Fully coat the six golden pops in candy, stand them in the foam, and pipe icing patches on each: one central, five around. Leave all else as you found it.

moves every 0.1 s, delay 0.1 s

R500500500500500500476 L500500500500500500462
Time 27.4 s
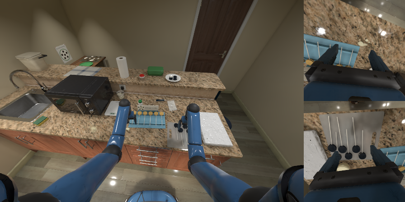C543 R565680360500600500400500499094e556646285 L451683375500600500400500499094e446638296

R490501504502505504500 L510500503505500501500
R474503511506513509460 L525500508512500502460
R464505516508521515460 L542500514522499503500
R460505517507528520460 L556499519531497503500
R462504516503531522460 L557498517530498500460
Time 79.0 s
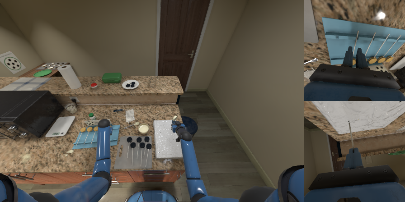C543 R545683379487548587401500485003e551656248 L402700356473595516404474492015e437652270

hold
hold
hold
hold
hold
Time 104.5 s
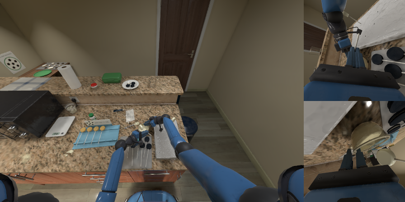C543 R482701385425563521456478413015e540636299 L490681354569538562497587451003e443656238

hold
hold
hold
hold
hold
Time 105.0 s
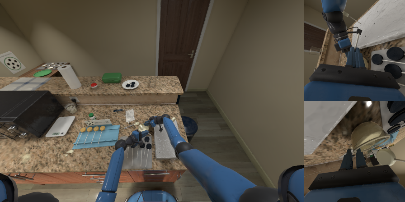C543 R482701385425563521456478413015e540636299 L490681354569538562497587451003e443656238

hold
hold
hold
hold
hold
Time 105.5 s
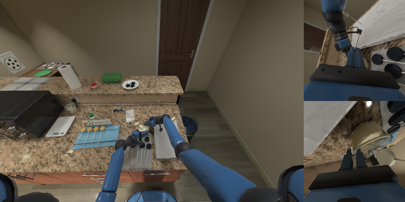C543 R482701385425563521456478413015e540636299 L490681354569538562497587451003e443656238

hold
hold
hold
hold
hold
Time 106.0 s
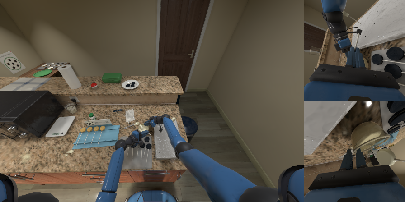C543 R482701385425563521456478413015e540636299 L490681354569538562497587451003e443656238

hold
hold
R501488502500499502500 L498491497503507500500
R504475503498498504500 L495482494507514500500
R513467500489499506500 L492482494510519500500
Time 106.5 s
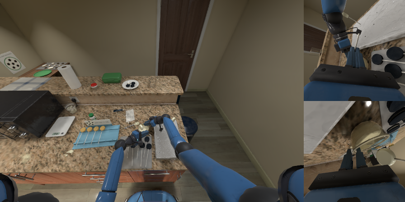C543 R482699386424562521457477412015e541636299 L490680353571537560495588452003e443656238

R523464494480502507484 L490486494511522498500
R531466490472505506500 L488489495512523496500
R535472485467506504500 L488491496512523494500
R533472482465506501500 L488492499513522492500
R525471479465505498500 L488492501513521490500
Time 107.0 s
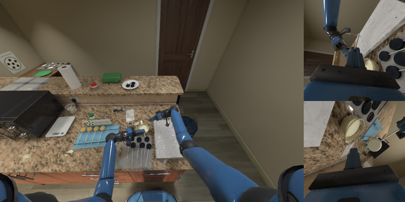C543 R495681382419558502457442431000e548635302 L484673350592522533486596476003e442656252

R504467475467505496500 L490491503513519488500
R482464473469505495500 L491491504512516488500
R463469473470504492500 L494494502508509493500
R455478476471504489515
R463494481473503485500
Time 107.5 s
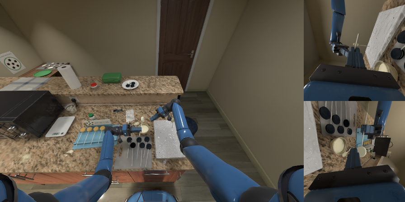C543 R493664369422558475445418481000e546633304 L479668351600499506501600500003e436651272

R477507486477501484500
R490508493487500490500
R498503498 L501500501
hold
hold
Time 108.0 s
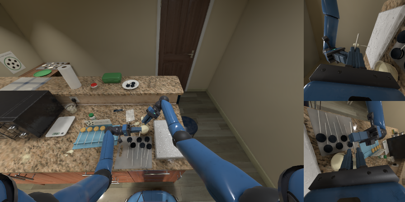C543 R482665363433561458430429508015e537626309 L479669351600499506501600501003e437651272

R500500499500500500500
hold
hold
hold
hold
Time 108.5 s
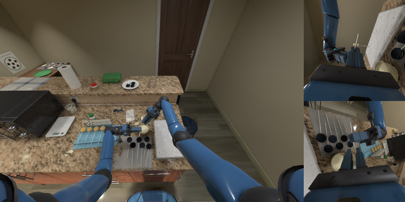C543 R482665363433561458430429508015e537626310 L479668352600499506501600501003e437651272

hold
hold
hold
R493505497
R487511494
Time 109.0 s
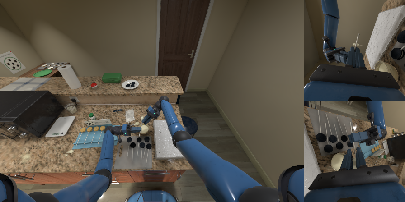C543 R482665363433561458430429508015e537626309 L479668352600499506501600501003e437651272

R486513492
R488511492
R492506495
R498502498
hold
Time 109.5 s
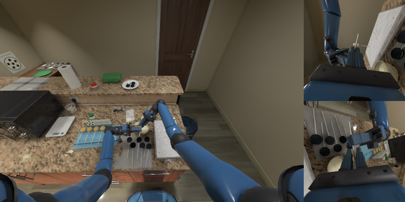C543 R476670360434561458430429508015e535627307 L479668351600499506501600501003e437651272

R501500500500500500491
hold
hold
hold
hold
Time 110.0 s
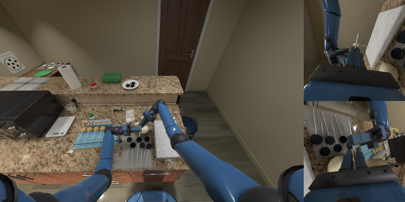C543 R476671360434561458430429508003e535627307 L479668351600499506501600501003e437651272

hold
hold
hold
L501500500500501500512
hold
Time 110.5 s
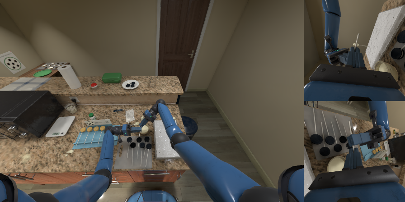C543 R476671360434561458430429508003e535627307 L479668352600499506501600501003e437651272

L500499500500500500500
hold
hold
hold
L493500499500498500500
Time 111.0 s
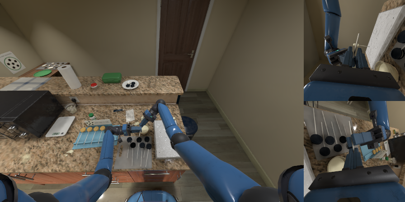C543 R476671360434561458430429508003e535627307 L479668352600499505501600500015e437651272

L481501500501495501500
L467505501504492506500
L455510501506490515500
R506500504503503497500 L447516502507489523500
R518502513508508491500 L444521503507489529500
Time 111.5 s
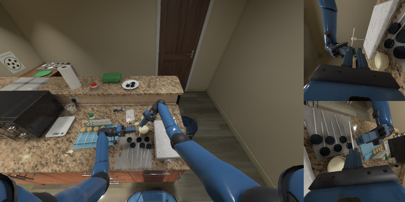C543 R476671360433561457430429508003e535627307 L465671352598510517489599505015e434652268

R527503520512513484500 L443523503506491533485
R532504523515516478500 L444524503503492535500
R533504523516518475500 L444524503501493536500
R531504521515520474500 L443524502499494537500
R529503520515521475500 L440524502496495537500
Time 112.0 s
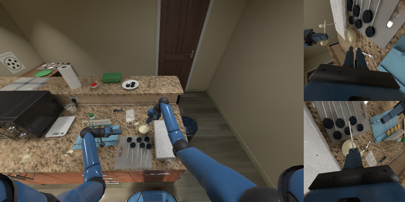C543 R492673371455589493411457516003e537636298 L431685354567565535429570507000e430653264

R528502520515521475500 L437524501493495536500
R528502519516521476500 L436524501492496534500
R529501520519521478500 L436523501490496532500
R530500520523520480500 L442520500490497526515
R530499520526518481500 L452515500492497519500
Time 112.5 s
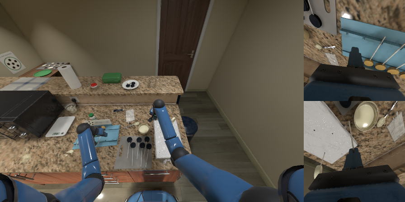C543 R508674382501595532412486545003e534641290 L397698355513595527401515494000e427650270

R532499521527516480500 L468510499495498512500
R535500522527513479500 L487504499497499506500
R536503522524509478500 L498501500
R535508521520505479500
R526515516514501483500
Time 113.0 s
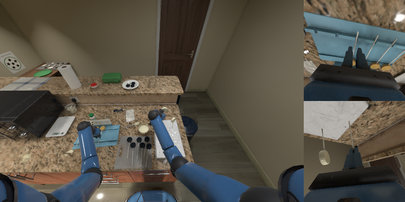C543 R525674393541566563421492560003e533645283 L386701354498598520400500491015e426649273

R513520509506499489500
R504516503501498495500
R500507500
hold
hold
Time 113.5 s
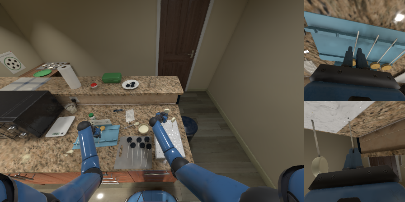C543 R533681397551550570420499560003e534645282 L386701354498598520400500491015e426649273

hold
R499503499500500499500
R499505499500500498500
R499504499
R499503500
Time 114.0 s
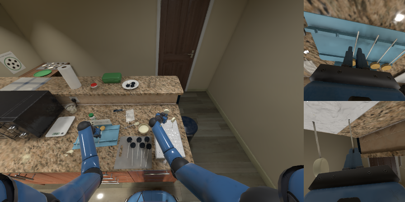C543 R532682397552549570420501559003e533645283 L386701354498598520400500491015e426649273

R500502500
R501501501
R502502501
hold
R501502500
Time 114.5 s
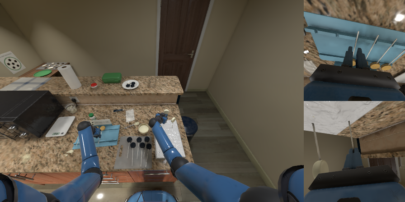C543 R532684397552549570420501559003e533645283 L386701355498598520400500491015e426649273

R500503500
R500505500
R500505499
R500503499
hold
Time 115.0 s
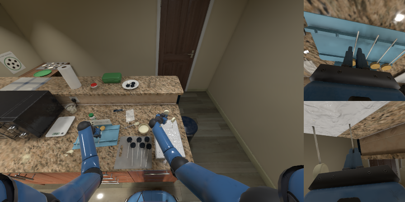C543 R533686397552549570420501559003e533645284 L386701355498598520400500491015e426649273

hold
R500500500
R500501500 L499501500
R500505500 L499509502
R500509500 L498518503
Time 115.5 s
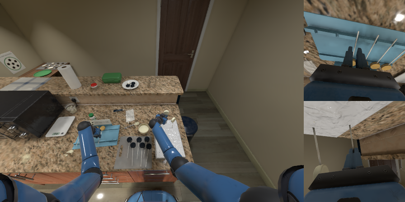C543 R532687397552549570420501559003e533645284 L386702355498598520400500491015e426649273

R500509502498500500500 L499521504
R500507503495500500500 L499519504
L500511502
R501500500499500501500
hold
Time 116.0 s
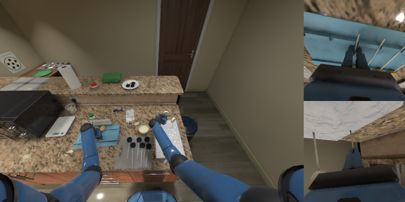C543 R532690398552552568420503559003e533643286 L385711356498598520400500491015e425648274

R500499499500500500512 L500499499501500500491
R500500500
L500500500500500500500
hold
hold
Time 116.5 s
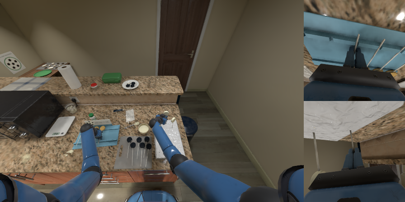C543 R533690398552553568420503559015e533643286 L385711356498598521400500491003e425648274

hold
hold
hold
R493499490500499499500 L500492498501500500500
R485500481500499501500 L500483497502499501500
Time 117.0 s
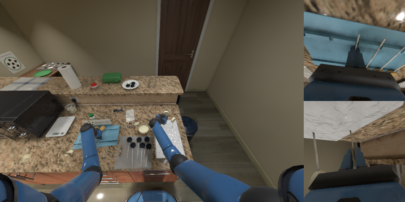C543 R532690398552552568419503559015e533644285 L385710356498598521400500491003e425649274

R480502479501503513500 L501475496505496501500
R477503482501507527500 L503470496508492498500
R476504487500509534500 L512469500513484492500
R477505492498509537500 L522470506517476486500
R477504496496509538500 L528475509517473481500
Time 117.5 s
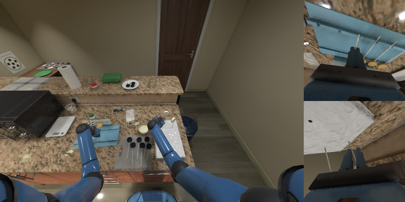C543 R520692389533569564431472566015e535648279 L389696356499593536404510473003e430652265

R478504497495510538500 L529479511515474478500
R478503498493510538500 L529483511513475475500
R478502498492510538500 L528485510511476473500
R478501498491510537500 L526487509509477472500
R478500498490510537500 L525487509508478471500
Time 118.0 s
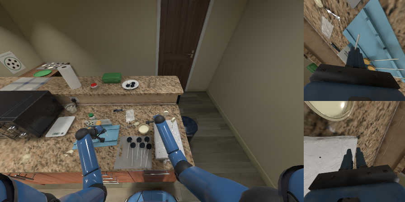C543 R508694387488584553477446581015e540648280 L404685361514578561442556441003e435655256

R478499499488511537500 L525489509506479469500
R479499499486511536500 L524489509504480468500
R479499500485512534500 L524490508502481468500
R479499500484512534500 L523490508501482468500
R478498500483512533500 L523491508500483466500
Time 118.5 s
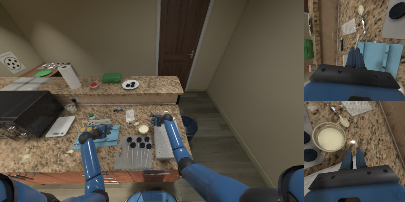C543 R496693386444572541527469591015e543646284 L418679365529560575508576436003e438656251

R479497500482513532500 L522491507499485466500
R477497501481513530500 L522491507498486466500
R479498502483511525500 L523491507496487465500
R487499501490507515500 L523492507495488465500
L522492507494489465500
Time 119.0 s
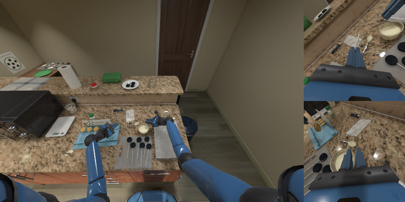C543 R484692387420547537551520584015e543643289 L430675370540541582568546443003e440656249

R500500499 L523493506493490465500
R500500499500500500500 L523493506492492465500
L524494506491493464500
R500500500 L525496507489494465500
L525499507488494465500
